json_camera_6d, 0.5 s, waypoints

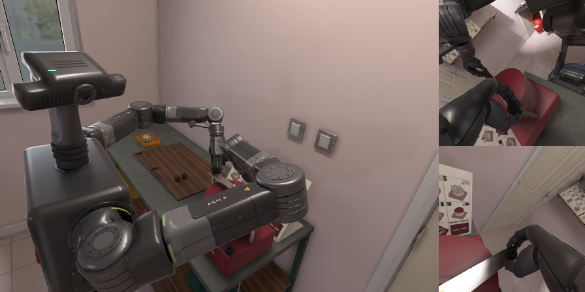R 134 196 846, -9 90 43, 95 20 -22, 23, tips 14 27 124, 24 66 125, 6 65 125, -10 42 56, -22 42 51. L -20 95 1022, -8 90 43, -26 -43 86, 24, tips 15 -27 124, 24 -66 125, 6 -66 125, -10 -43 56, -22 -42 50. Base. Camera 812, 8 -90 -43
{"right": {"position": [0.134, 0.196, 0.846], "rotation": [0.287, -0.390, 0.875, 0.954, 0.200, -0.224], "gripper": 0.023, "thumb": [0.014, 0.027, 0.124], "index": [0.024, 0.066, 0.125], "middle": [0.006, 0.065, 0.125], "ring": [-0.010, 0.042, 0.056], "little": [-0.022, 0.042, 0.051]}, "left": {"position": [-0.020, 0.095, 1.022], "rotation": [-0.964, 0.044, -0.264, -0.256, -0.432, 0.865], "gripper": 0.024, "thumb": [0.015, -0.027, 0.124], "index": [0.024, -0.066, 0.125], "middle": [0.006, -0.066, 0.125], "ring": [-0.010, -0.043, 0.056], "little": [-0.022, -0.042, 0.050]}, "base": [0.000, 0.000, 0.000]}

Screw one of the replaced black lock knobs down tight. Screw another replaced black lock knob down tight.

{"right": {"position": [0.134, 0.194, 0.846], "rotation": [0.792, -0.200, 0.577, 0.605, 0.381, -0.699], "gripper": 0.023, "thumb": [0.014, 0.027, 0.124], "index": [0.024, 0.067, 0.125], "middle": [0.006, 0.067, 0.125], "ring": [-0.010, 0.041, 0.056], "little": [-0.021, 0.041, 0.052]}, "left": {"position": [-0.019, 0.095, 1.021], "rotation": [-0.930, -0.226, 0.291, 0.358, -0.377, 0.854], "gripper": 0.024, "thumb": [0.015, -0.026, 0.124], "index": [0.024, -0.067, 0.125], "middle": [0.006, -0.068, 0.125], "ring": [-0.010, -0.044, 0.056], "little": [-0.021, -0.042, 0.050]}, "base": [0.000, 0.000, 0.000]}
